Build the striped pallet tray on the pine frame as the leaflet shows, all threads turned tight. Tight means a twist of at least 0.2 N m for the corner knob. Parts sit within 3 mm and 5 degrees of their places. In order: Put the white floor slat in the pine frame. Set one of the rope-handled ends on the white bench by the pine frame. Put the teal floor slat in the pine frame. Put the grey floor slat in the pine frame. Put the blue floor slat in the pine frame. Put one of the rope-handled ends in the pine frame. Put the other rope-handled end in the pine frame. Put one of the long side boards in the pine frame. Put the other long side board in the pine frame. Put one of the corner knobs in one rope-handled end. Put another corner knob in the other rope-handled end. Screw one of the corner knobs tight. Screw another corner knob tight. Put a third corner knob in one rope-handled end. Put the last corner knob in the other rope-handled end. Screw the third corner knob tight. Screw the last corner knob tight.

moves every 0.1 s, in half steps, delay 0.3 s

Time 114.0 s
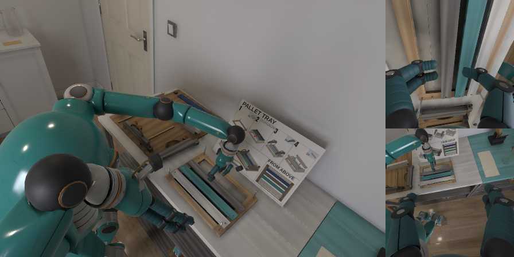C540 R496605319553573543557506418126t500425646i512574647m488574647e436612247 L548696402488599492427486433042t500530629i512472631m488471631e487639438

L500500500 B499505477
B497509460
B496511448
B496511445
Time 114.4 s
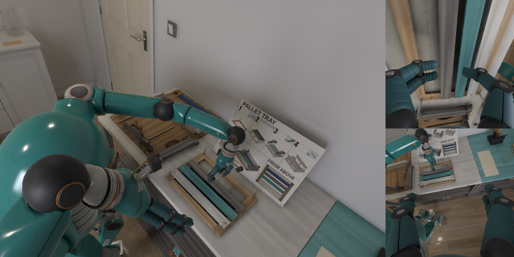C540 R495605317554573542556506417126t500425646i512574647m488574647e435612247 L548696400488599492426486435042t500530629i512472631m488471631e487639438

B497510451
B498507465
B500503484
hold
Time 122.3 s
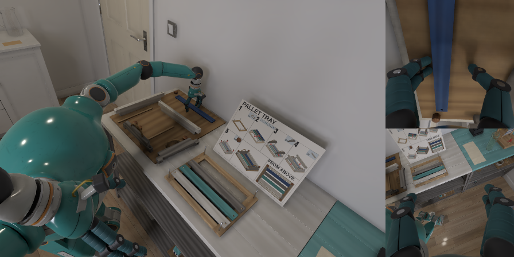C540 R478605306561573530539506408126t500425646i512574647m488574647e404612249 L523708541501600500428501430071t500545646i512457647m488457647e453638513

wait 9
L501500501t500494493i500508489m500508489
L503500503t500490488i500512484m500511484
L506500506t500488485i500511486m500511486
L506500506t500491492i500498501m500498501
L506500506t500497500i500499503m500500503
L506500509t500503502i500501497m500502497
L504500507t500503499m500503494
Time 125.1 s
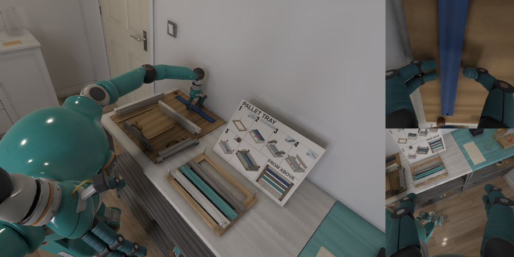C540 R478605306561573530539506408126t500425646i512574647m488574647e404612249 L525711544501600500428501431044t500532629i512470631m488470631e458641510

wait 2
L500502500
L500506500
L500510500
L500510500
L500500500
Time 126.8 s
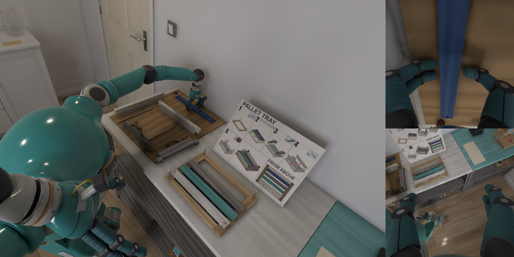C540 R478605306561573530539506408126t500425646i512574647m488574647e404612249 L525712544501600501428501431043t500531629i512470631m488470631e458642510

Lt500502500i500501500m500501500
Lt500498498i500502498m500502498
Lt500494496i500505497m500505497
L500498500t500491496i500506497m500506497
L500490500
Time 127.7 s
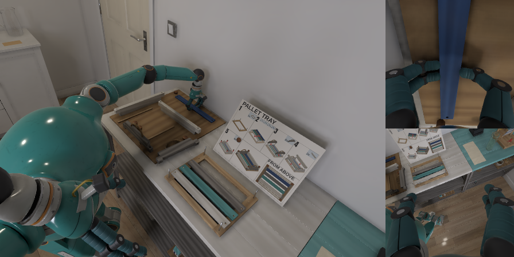C540 R478605306561573530539506408126t500425646i512574647m488574647e404612249 L525711544501600500428501431031t500525628i512476629m488476629e458642510

L500476500
L500488500
hold
hold
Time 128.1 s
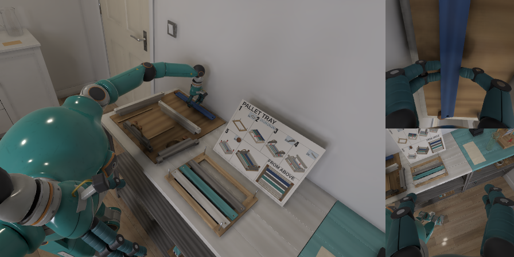C540 R478605306561573530539506408126t500425646i512574647m488574647e404612249 L525705544501600500428501431030t500525629i512478630m488478630e457639511

L494488483504500496500
L485474465509500492500
L476470450510500487500
L475472438511500486500
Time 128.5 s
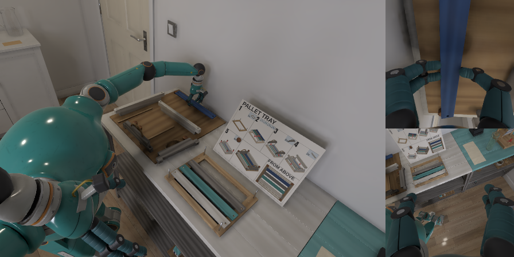C540 R478605306561573530539506408126t500425646i512574647m488574647e404612249 L525703544501600500428501431030t500525629i512478630m488478630e457638511

L474472425513500485500t500490495
L472470412511502480500
L471468402512502477500
L473468398510502479500
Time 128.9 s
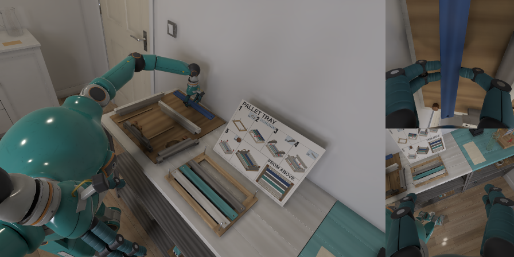C540 R478605306561573531539506408126t500425646i512574647m488574647e404612249 L521698534510599509429513431030t500525630i512478630m488478630e442629518

L480472397506502483500
L485476397502502484500
L491482397499502487500
L497488394494502491500
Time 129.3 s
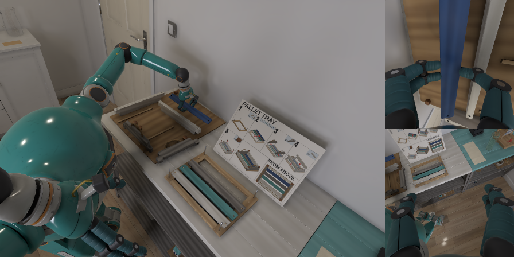C540 R478605306561573530539506408126t500425646i512574647m488574647e404612249 L515690514526595518432531434030t500525630i512478630m488478630e429620520

L504494395492502494500
L511500397490504496500e554520492
L516504397489504497500
L524504398487504498500
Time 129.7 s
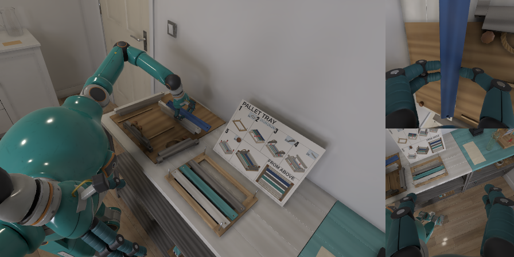C540 R478605306561573530539506408126t500425646i512574647m488574647e404612249 L513686490536592517434538435030t500525630i512478630m488478630e430620519

L529504401487504498500
L536502403489504497500
L543504404489502500500
L552504407490502504500
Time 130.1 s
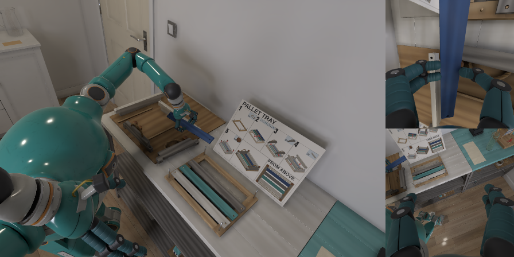C540 R478605306561573530539506408126t500425646i512574647m488574647e404612249 L516686467538592509434534433030t500525630i512478630m488478630e443626517

L556502411490502510500e590522437
L562502414490504518500
L567502420491504525500
L571504421494502531500
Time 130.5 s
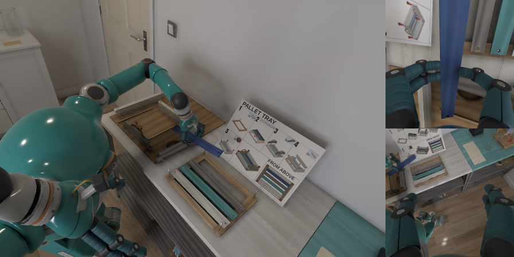C540 R478605306561573530539506408126t500425646i512574647m488574647e404612249 L525687446538593501432528432030t500525630i512478630m488478630e462634508

L570502428495502532500
L564502440494502531500
L558504451494502528500
L550514462497500523500
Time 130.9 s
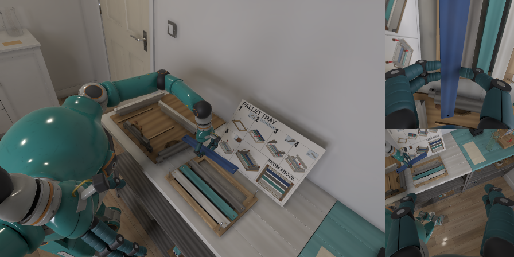C540 R478605306561573530539506408126t500425646i512574647m488574647e404612249 L539688427519598494427510432030t500525630i512478630m488478630e481637489

L541526471498500518500t500490494i500506499m500506499
L538534473497500517500
L527546482498500510500
L510560493500500503500
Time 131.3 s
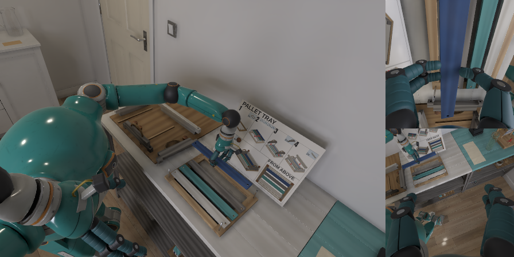C540 R478605306561573530539506408126t500425646i512574647m488574647e404612249 L551690415496600491426491434030t500525630i512478630m488478630e493638465

L503558503
L503544503
L501524501
hold
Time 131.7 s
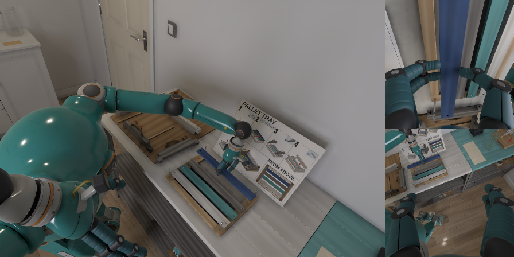C540 R478605306561573530539506408126t500425646i512574647m488574647e404612249 L556700410487599490426484434030t500524629i512477631m488477631e496642449

L500500500
hold
hold
hold
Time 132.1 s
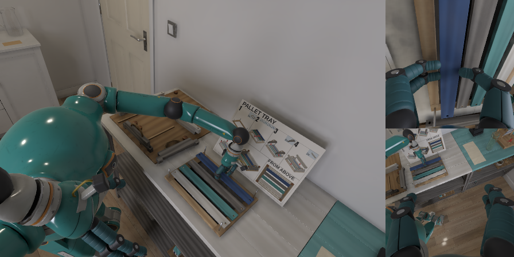C540 R478605306561573531539506408126t500425646i512574647m488574647e404612249 L556706411488599490426484434030t500524629i512477631m488477631e496645449

L500500500
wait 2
L500502500
L499506501500498500500
L499510501501498499500
L501508501
L503506500
L500504500
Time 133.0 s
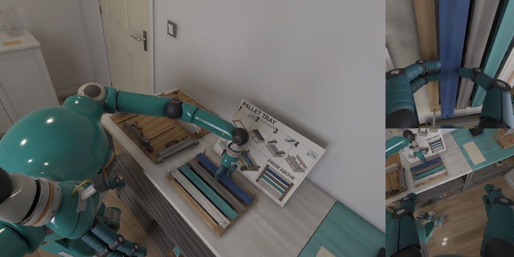C540 R478605306561573530539506408126t500425646i512574647m488574647e404612249 L556707411488599490427484434030t500524629i512477631m488477631e496646449

hold
L499502501501500501500
L497502500
L500502497
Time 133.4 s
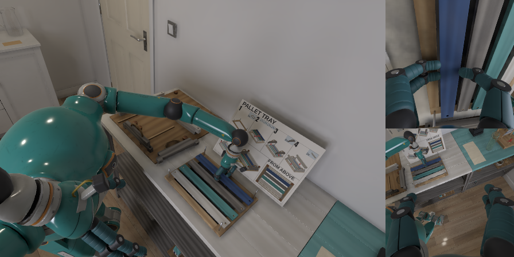C540 R478605306561573530539506408126t500425646i512574647m488574647e404612249 L556708411489599490427485433030t500524629i512477631m488477631e496647449

hold
L501502499
L500504500
L500504503499500499500
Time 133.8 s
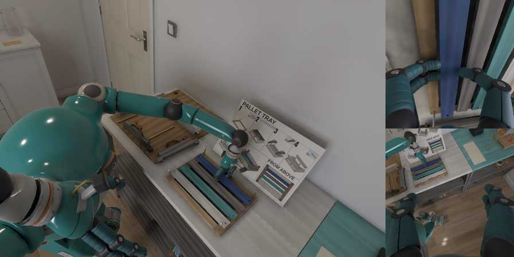C540 R478605306561573530539506408126t500425646i512574647m488574647e404612249 L556709411488599491427485433030t500524629i512477631m488477631e496647448

hold
L500502500
L499502499
L499502499499500499500
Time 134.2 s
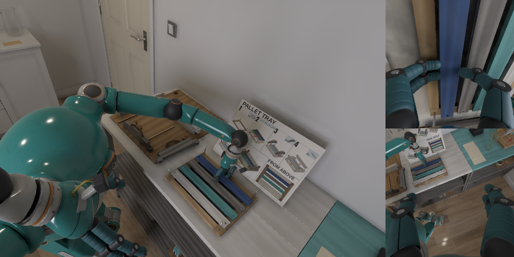C540 R478605306561573531539506408126t500425646i512574647m488574647e404612249 L556710411489599490427485433030t500524629i512477631m488477631e496647449

L500500500497500497500
hold
hold
hold
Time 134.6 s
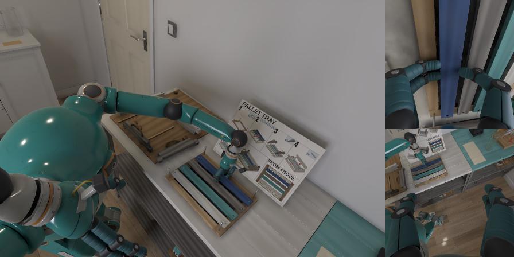C540 R478605306561573531539506408126t500425646i512574647m488574647e404612249 L556710411489599490427485434030t500524629i512477631m488477631e495648450

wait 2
Lt500494497i500505498m500505498
Lt500498500i500501500m500501500
L501500501t500501500i500499500m500499500
Lt500503500i500497500m500497500
Lt500504500i500496500m500496500
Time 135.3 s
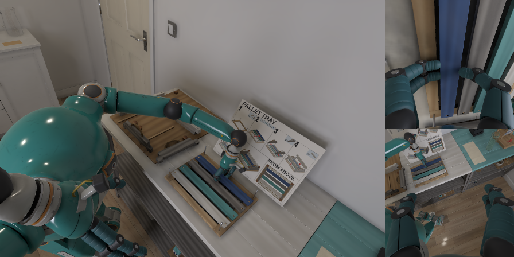C540 R478605306561573530539506408126t500425646i512574647m488574647e404612249 L556710411490599489427485434030t500524629i512477631m488477631e495648451

Lt500505500i500494500m500494500
Li500496500m500496500
hold
Lm500498500
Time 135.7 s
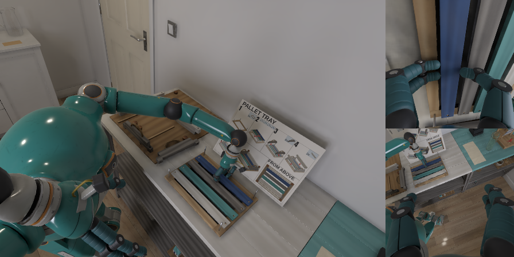C540 R478605306561573530539506408126t500425646i512574647m488574647e404612249 L556710411490599489427485434035t500527629i512475631m488475631e495648451

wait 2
Lt500499500
L503494503
L503478503
L501460501
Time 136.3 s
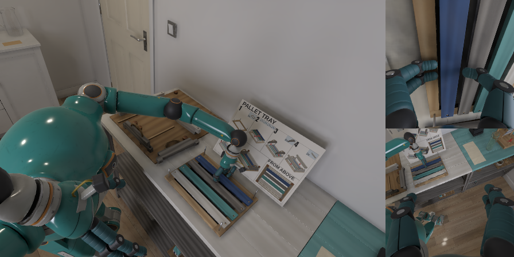C540 R478605306561573530539506408126t500425646i512574647m488574647e404612249 L556710411490599489427485434042t500531630i512471631m488471631e495648451

L500448500
L500446500m500501500
L500456500
L500468500
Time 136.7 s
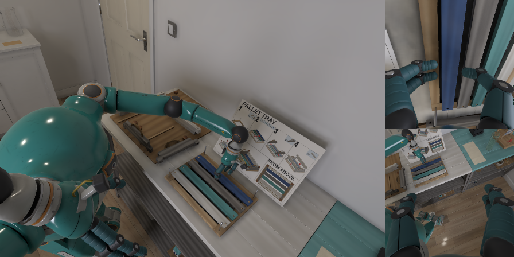C540 R478605306561573530539506408126t500425646i512574647m488574647e404612249 L557704411490599489427485434042t500530629i512471631m488471631e496645451

hold
L500496500
hold
hold
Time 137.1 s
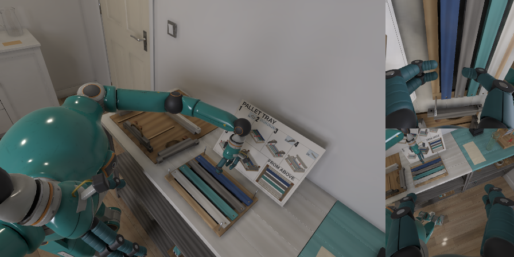C540 R478605306561573531539506408126t500425646i512574647m488574647e404612249 L557695411490599489427485434041t500530629i512471631m488471631e496640452

Lt500501501i500499501m500499501
Lt500507507i500492507m500492507
Lt500520515i500477515m500477515
Lt500534516i500466515m500466515
Lt500538509i500464509m500464509
hold
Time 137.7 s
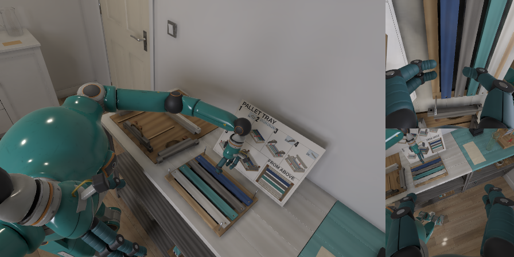C540 R478605306561573530539506408126t500425646i512574647m488574647e404612249 L557695411490599489427485434057t500537637i512463638m488463638e496640452

Li500488499m500488499
hold
hold
L493490504500496494500t500494500i500505500m500506500
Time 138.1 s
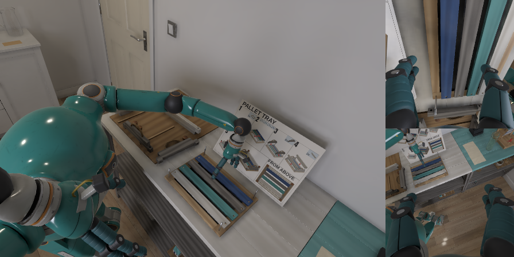C540 R478605306561573530539506408126t500425646i512574647m488574647e404612249 L557695411490599489427485434126t500573646i512428647m488428647e496640452

L484480510502490487500t500488500i500512500m500512500
L479476518503486480500i500512500m500512500
L474476520503484477500t500491499i500511499m500511499
L472476520500482477500t500493500i500511500m500511500
L470478521500482477500t500494500i500511500m500512500
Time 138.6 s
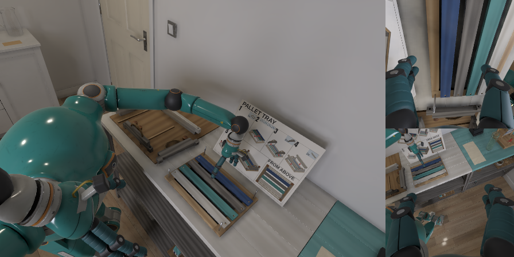C540 R478605306561573531539506408126t500425646i512574647m488574647e404612249 L555693412495599489429489431120t500569646i512432647m488432647e495639459

L469484522500482477500t500494500i500512500m500513500
L469486522497480477500t500494500i500512500m500512500
L467486524497478480500t500493500i500512500m500512500
L463488525496478482500t500492500i500512500m500512500
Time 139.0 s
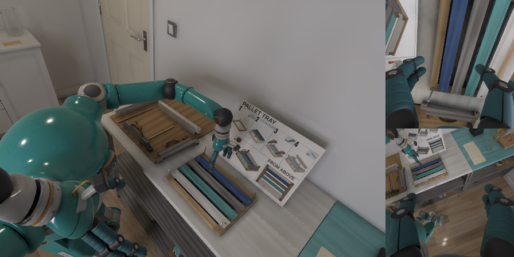C540 R478605306561573531539506408126t500425646i512574647m488574647e404612249 L550688417514599491438502422095t500559646i512446647m488446647e489637476

L460490528494478483500t500491500i500512500m500512500
L457492531494476486500t500491500i500512500m500512500
L457492534494472491500t500491500i500512500m500512500
L456494535493472496500t500491500i500512500m500511500
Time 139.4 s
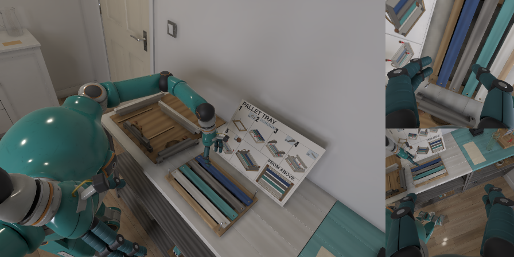C540 R478605306561573531539506408126t500425646i512574647m488574647e404612249 L543684422532594493452509413074t500551646i512460647m488460647e482636488

L456496535493472499500t500489500i500505500m500505500
L454498536492472500500t500488500i500505500m500504500
L454500536491472503500t500487500
L453502538490470504500t500498500
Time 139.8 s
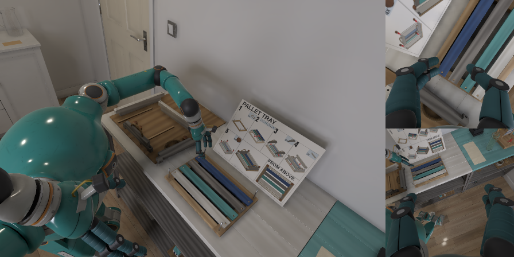C540 R478605306561573531539506408126t500425646i512574647m488574647e404612249 L534683430541591495471508405049t500540646i512473647m488474647e473635498

L453502538491470503500t500494498i500506499m500506499
L454504536493472504500t500497499i500501500m500501500
L456504535493472507500t500491498i500505499m500504499
L456508535493472507500t500498500i500498500m500498500
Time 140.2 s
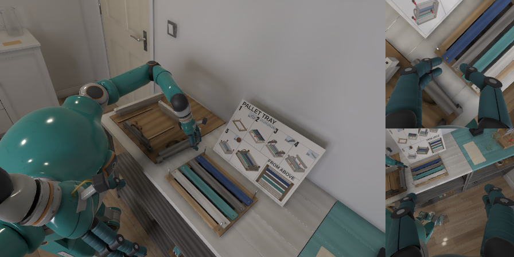C540 R478605306561573531539506408126t500425646i512574647m488574647e404612249 L524683438541591498493501400033t500528646i512478647m488478647e465633506

L457508534494472508500t500499500
L457510534493472513500t500501501
L462512532494474514500
L464514529493476515500
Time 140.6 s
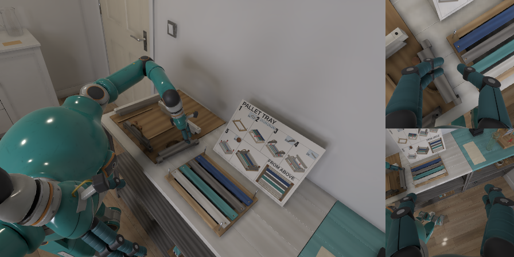C540 R478605306561573531539506408126t500425646i512574647m488574647e404612249 L514684447537593501515495401024t500522644i512481646m488481646e456631512

L466516528493478518500
L469518528494478520500
L470522527496478521500
L470524527496480521500
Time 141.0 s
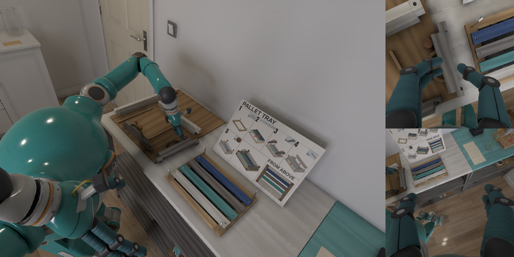C540 R478605306561573531539506408126t500425646i512574647m488574647e404612249 L505686454527596503535492407027t500523645i512478646m488479646e448628515

L471528525496480518500
L474530522497482517500
L480526517497486514500
L487520513497490511500
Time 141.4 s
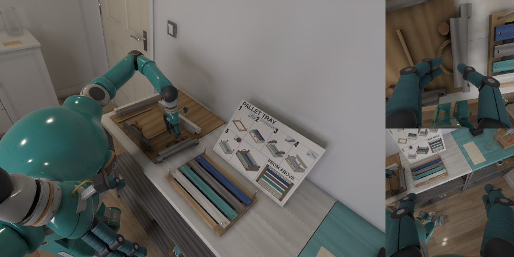C540 R478605306561573531539506408126t500425646i512574647m488574647e404612249 L497691460512599502551496414028t500523645i512478646m488479646e443628517

L491512506
hold
hold
hold
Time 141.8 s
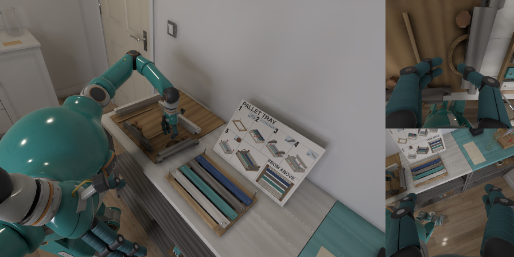C540 R478605306561573531539506408126t500425646i512574647m488574647e404612249 L493697464500600500561500421028t500523645i512478646m488479646e441628518

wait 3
L503514500501498499500
L504528499
L503534500500500497500
L503534500
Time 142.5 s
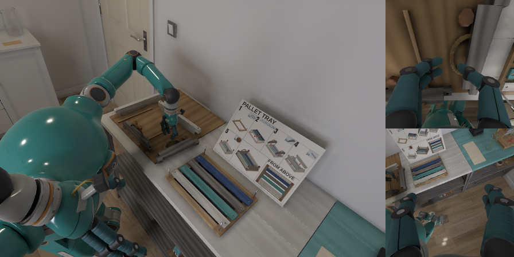C540 R478605306561573530539506408126t500425646i512574647m488574647e404612249 L492698464500600500561500421028t500523645i512478646m488479646e441628518

L504528496e507508499
Re500500500 L504522493
L506510492
L504506493
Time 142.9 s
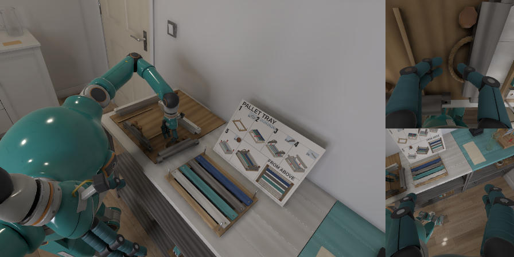C540 R478605306561573530539506408126t500425646i512574647m488574647e404612249 L493704464502600500561499421028t500523645i512478646m488479646e442632518

L509496494
L506500494
L504500493
L503500494
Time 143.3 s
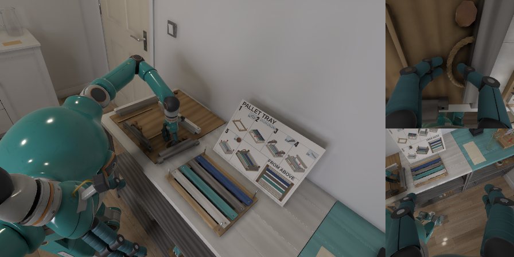C540 R478605306561573530539506408126t500425646i512574647m488574647e404612249 L494707463502600500561499421027t500523645i512478646m488479646e444633517

L504500496
L504500496
hold
hold
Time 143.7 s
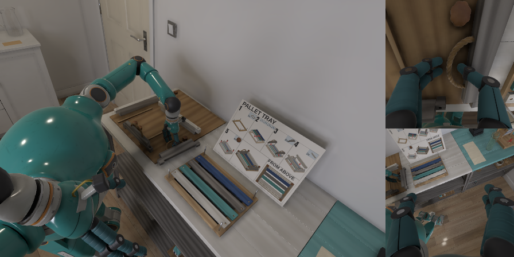C540 R478605306561573530539506408126t500425646i512574647m488574647e404612249 L495707461502600500561499421027t500523645i512478646m488479646e446634517

hold
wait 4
L499502501499496501500t500495500i500505500m500504500
L497504503499494501500
L499504501t500495500
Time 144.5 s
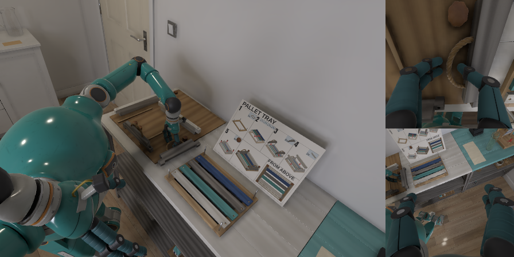C540 R478605306561573530539506408126t500425646i512574647m488574647e404612249 L496707461502600500561499421027t500523645i512478646m488479646e447635516

Lt500495500i500505500m500504500
Lt500495500i500505500m500504500
Lt500495500i500505500m500504500
L500502500t500495500i500505500m500504500
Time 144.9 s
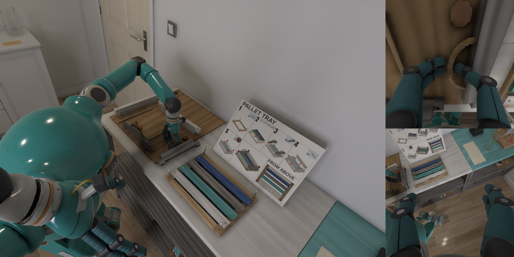C540 R478605306561573530539506408126t500425646i512574647m488574647e404612249 L495708461501600500563499423018t500518645i512483646m488482646e446635517

L500502497t500495500i500505500m500504500
L503496494t500495500i500505500m500504500
L504490496t500495500i500505500m500504500
L506486494t500495500i500505500m500504500
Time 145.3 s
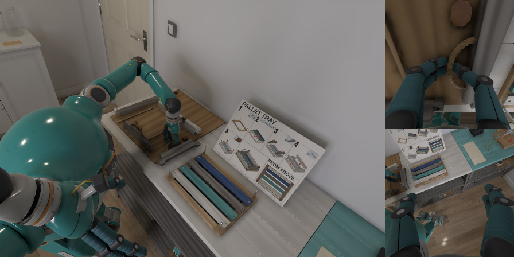C540 R478605306561573530539506408126t500425646i512574647m488574647e404612249 L496708461501600500563499423008t500512645i512488647m488486646e446635517

L506486494t500499500m500504500
L506488494t500501500i500500499m500504501
L504492496m500504501
L501496499t500495498i500504498m500501499
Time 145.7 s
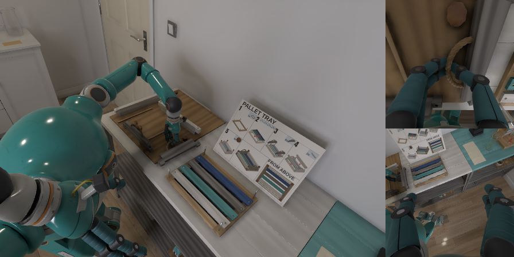C540 R478605306561573530539506408126t500425646i512574647m488574647e404612249 L496706460501600500563499423000t500507646i512493647m488491646e447635516

L500498500t500491496i500507498m500503497
Lt500488495i500510497m500505496
hold
hold
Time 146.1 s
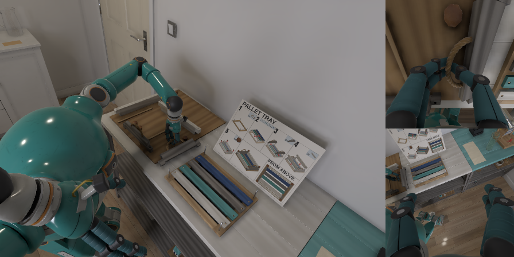C540 R478605306561573530539506408126t500425646i512574647m488574647e404612249 L497704459501600500563499423000t500506645i512494646m488494647e448635516

L503488494
L509478489499500501500
L513474485
L514476483
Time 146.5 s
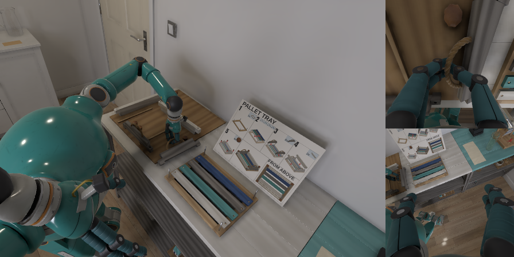C540 R478605306561573530539506408126t500425646i512574647m488574647e404612249 L497704459501600500563499423000t500503644i512496646m488495645e448635516

L517478480
L519480479e526496486
L520482478
L520486478
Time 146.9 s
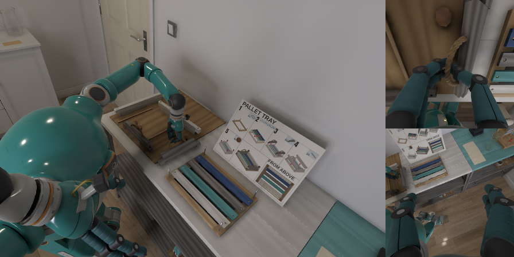C540 R478605306561573530539506408126t500425646i512574647m488574647e404612249 L500699455500600499563499423000t500503644i512497646m488495645e452634514

L520490475
L523490475
L523492475
L521496476
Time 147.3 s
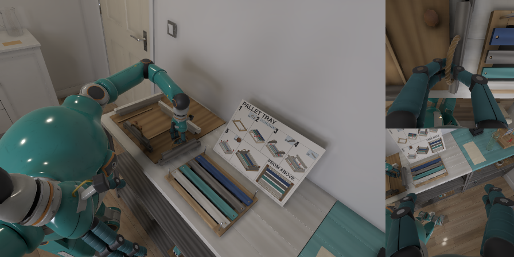C540 R478605306561573530539506408126t500425646i512574647m488574647e404612249 L504695450500600499563499423000t500503644i512497646m488495645e457634511

L517498480
L514498483m500505498
L510500487
L507500490
